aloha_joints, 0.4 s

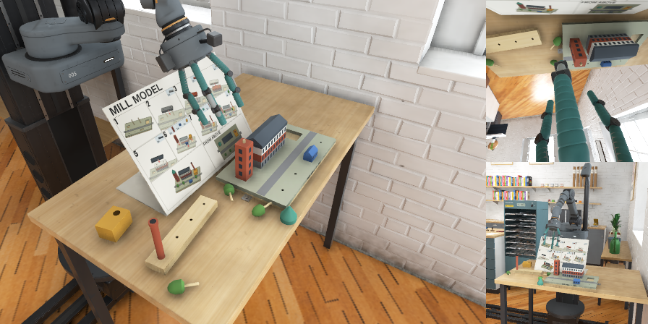R joints -47 63 25 110 26 23 89, 640 28 236, 49 4 -87, -57 77 -28, 96. Torso joints 830. Base. Camera 1066 -548 650, -43 67 -61, 84 54 0
[-0.812, 1.105, 0.433, 1.928, 0.461, 0.402, 1.554, 0.75, 0.830, 0.000, 0.000, 0.000]

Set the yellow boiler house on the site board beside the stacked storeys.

[-0.648, 1.194, 0.339, 1.970, 0.428, 0.617, 1.573, 0.83, 0.830, 0.000, 0.000, 0.000]
